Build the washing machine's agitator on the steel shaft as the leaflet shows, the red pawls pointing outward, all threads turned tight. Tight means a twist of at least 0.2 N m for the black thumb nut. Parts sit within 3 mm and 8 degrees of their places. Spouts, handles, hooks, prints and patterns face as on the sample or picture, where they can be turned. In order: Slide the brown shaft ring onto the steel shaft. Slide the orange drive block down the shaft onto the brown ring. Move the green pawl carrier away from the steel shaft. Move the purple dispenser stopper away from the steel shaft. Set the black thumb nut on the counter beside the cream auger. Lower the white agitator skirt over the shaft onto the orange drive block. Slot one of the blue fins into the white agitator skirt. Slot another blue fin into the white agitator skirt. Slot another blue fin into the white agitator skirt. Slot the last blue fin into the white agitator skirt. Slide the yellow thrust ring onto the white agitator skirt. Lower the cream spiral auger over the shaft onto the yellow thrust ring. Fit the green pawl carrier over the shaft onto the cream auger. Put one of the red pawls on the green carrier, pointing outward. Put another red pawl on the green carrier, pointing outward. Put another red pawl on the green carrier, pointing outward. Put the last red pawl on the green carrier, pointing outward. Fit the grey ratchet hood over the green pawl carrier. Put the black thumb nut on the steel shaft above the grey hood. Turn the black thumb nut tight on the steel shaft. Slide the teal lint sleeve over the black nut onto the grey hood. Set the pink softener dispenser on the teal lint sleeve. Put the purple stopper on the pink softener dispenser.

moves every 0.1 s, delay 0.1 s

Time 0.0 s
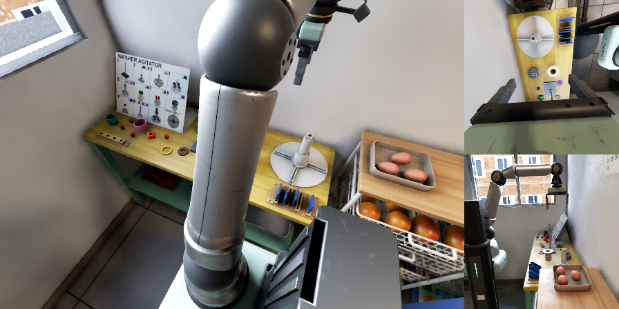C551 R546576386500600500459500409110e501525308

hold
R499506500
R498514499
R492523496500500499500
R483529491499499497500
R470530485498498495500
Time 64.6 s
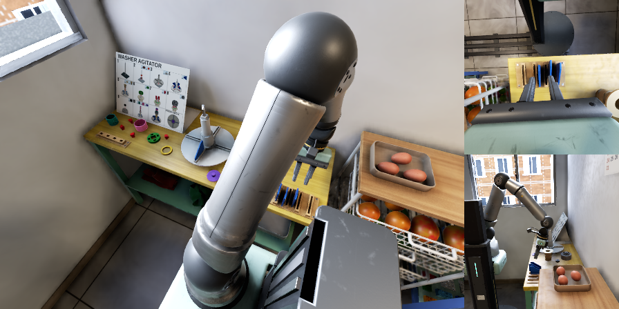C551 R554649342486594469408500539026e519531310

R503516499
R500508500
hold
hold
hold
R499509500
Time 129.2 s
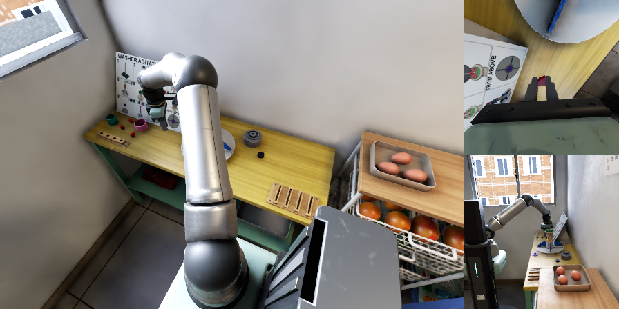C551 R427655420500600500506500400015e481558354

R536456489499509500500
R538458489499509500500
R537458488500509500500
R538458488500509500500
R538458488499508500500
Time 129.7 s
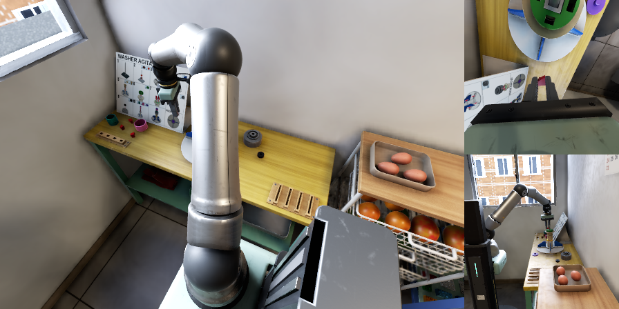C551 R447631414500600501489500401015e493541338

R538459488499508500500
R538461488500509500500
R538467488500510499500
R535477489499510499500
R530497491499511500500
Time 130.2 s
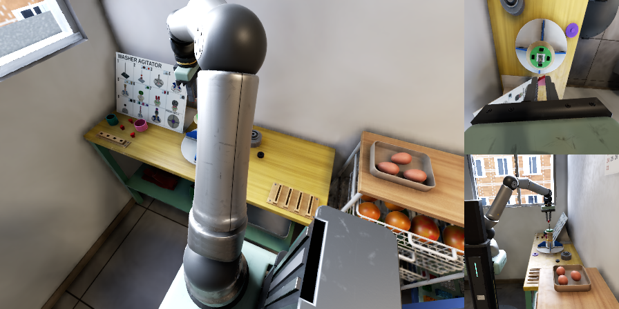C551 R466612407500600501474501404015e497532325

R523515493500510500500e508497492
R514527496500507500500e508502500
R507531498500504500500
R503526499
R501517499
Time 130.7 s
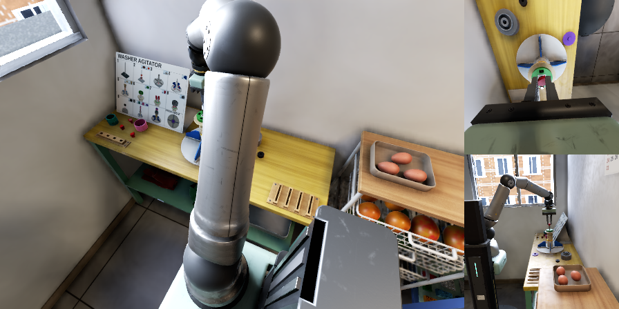C551 R477619404500600500459500409015e501531322

R500508500
hold
hold
hold
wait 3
R500504500
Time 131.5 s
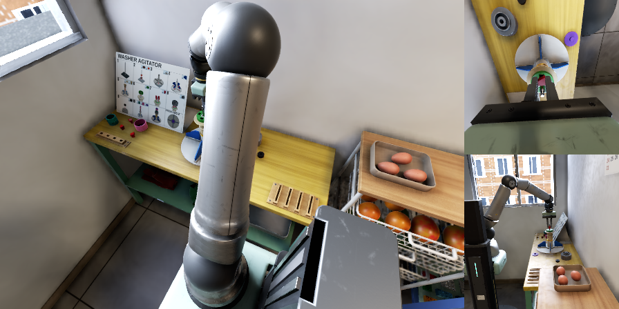C551 R477624404500600500459500409015e501532323

R500509500500500499500
R500510500
R500508500
R500505500
hold
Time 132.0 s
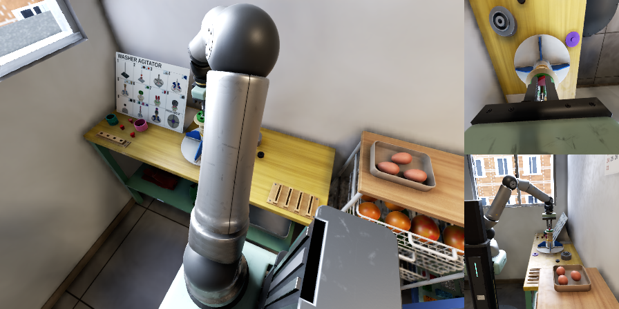C551 R477628404501600500459500409015e501533324

hold
hold
R500504500
R500507500
R500506500
R500502500
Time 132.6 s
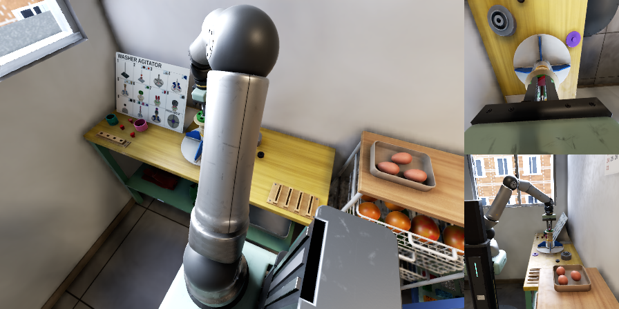C551 R477630404501600500459500409015e501533325

hold
hold
R500501500500500500510
R500500500500500500509
hold
hold
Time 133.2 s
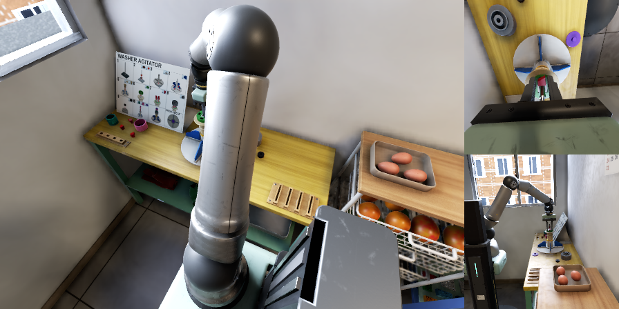C551 R477630404501600500459500409024e501533325

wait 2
R500491500
R500481500
R497471501500502500500
R493464502500504500500
R484465503500508500500
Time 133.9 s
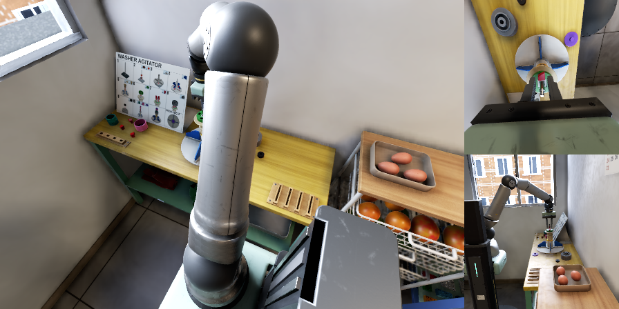C551 R476620404501600500457500410024e499531321

R476473505499513500500
R464489508499515500500e489505513
R455505509500516500500e487510520
R451518510500515500500
R451525510500514500514
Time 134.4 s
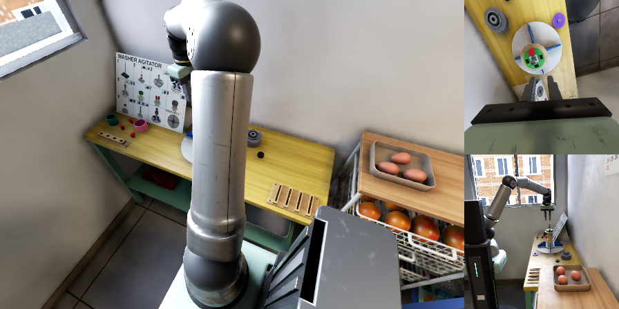C551 R458613408501600499436500423024e492535329

R451528511501513500500
R451528511501513500500
R450528510500513501500
R450529510500513501500
R451529511501513500500
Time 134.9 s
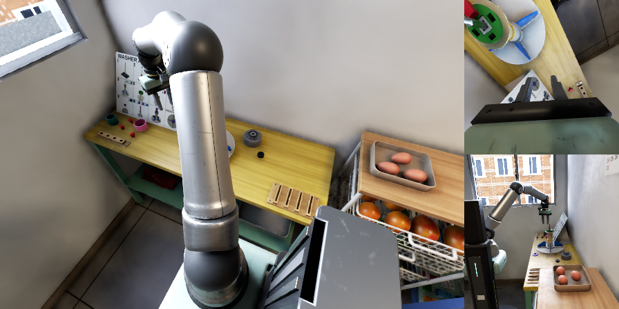C551 R433627413500600499420500440038e480543340

R451528511501513500500e469529521
R451528510501513500500
R451529510500513501500
R450528510500512501500
R452528511501512500500
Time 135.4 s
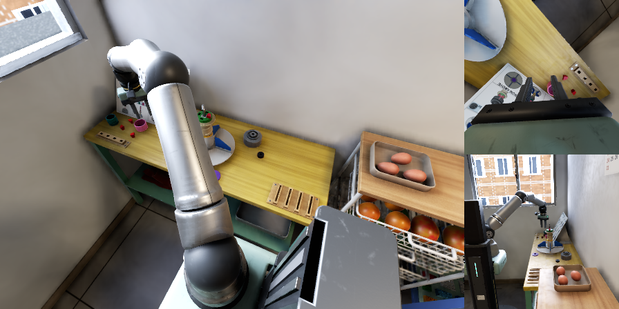C551 R406643419500600499407500462038e461561352

R454530510501511500500
R459532508501509500500
R472533506500506500500
R484532503500503501500
R494525503
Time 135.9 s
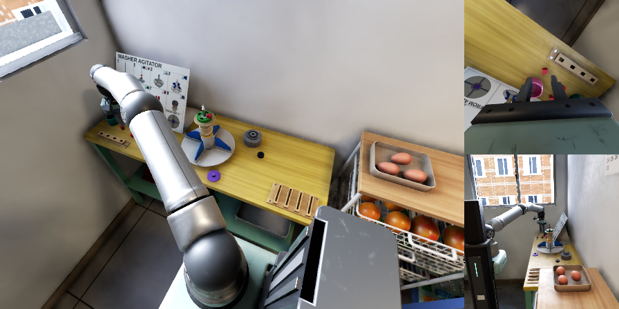C551 R383662424501600499402501480038e440591356

R498515501
R500507500
hold
R500500500
hold
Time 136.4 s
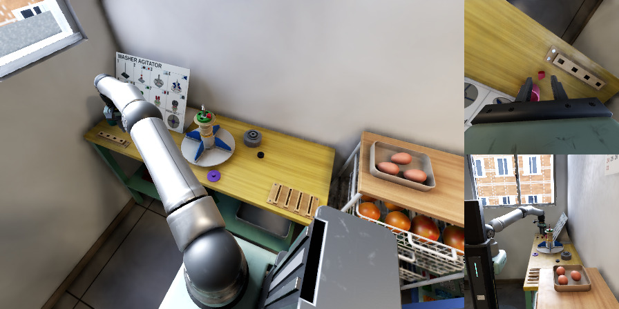C551 R382668425500600500402500481038e439593357

R500501500
R500509500500501500500
R500517500500502500500
R500518500
R500514501
R500509500
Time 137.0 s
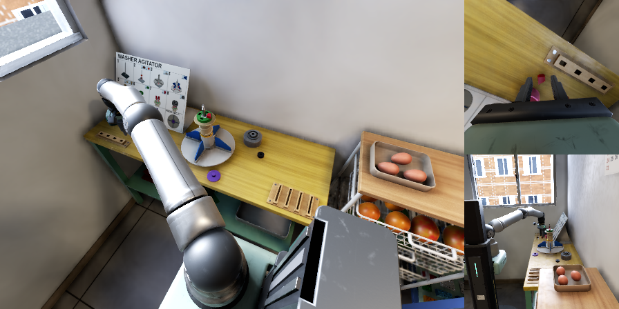C551 R382673425500600500402500482038e439595357

R500503500
hold
R500500500500501500472
R500500500
hold
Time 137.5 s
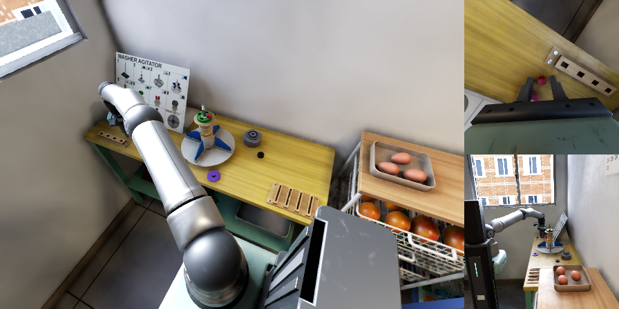C551 R382676425500600500401500483015e439597357

hold
hold
R500500500500500500495
R500500500500500500504
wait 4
R501491500
R502481500
R509470499500501500500
R519466497500503499500e520463499
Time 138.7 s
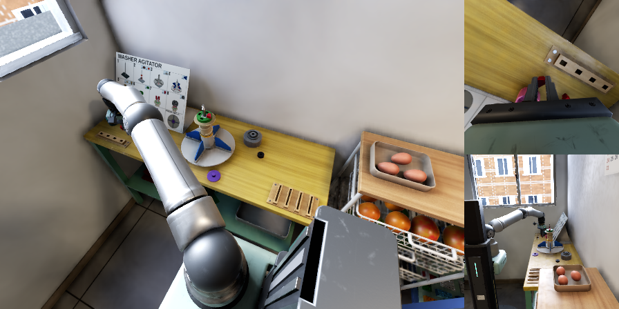C551 R383670425500600500401500483015e440590357

R533464496500505500500
R544466494500507500500
R550467493499509500500
R551469492499509500500
R551470493499509500500
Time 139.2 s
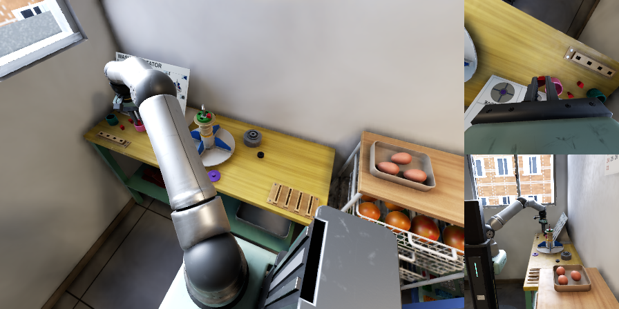C551 R401653422500600500400500494015e455568354

R551469493499509500500
R551469493500509499500
R551469493500509499500
R550468493499509500500
R551469493499509500500e528477480
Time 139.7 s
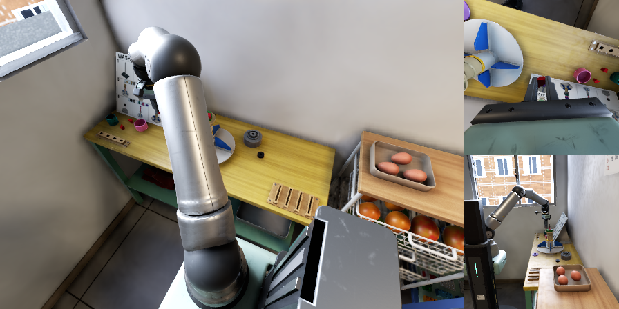C551 R432634417500600500401500513015e475545341

R551469493500510500500
R550469493500510500500
R549470493499509500500
R548474494499508499500
R542484495499508499500
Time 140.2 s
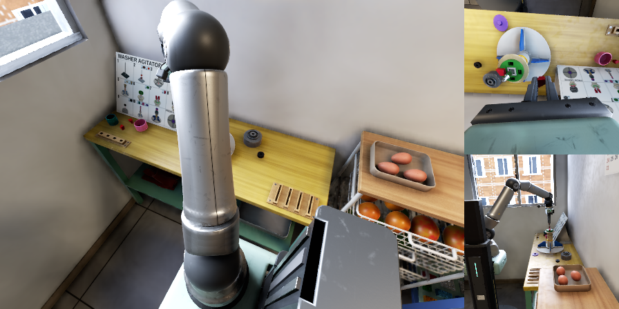C551 R460617413499600500405500531015e487534329

R534496495500508500500
R524512497500506500500
R514523498500504500500
R506524500
R503517499
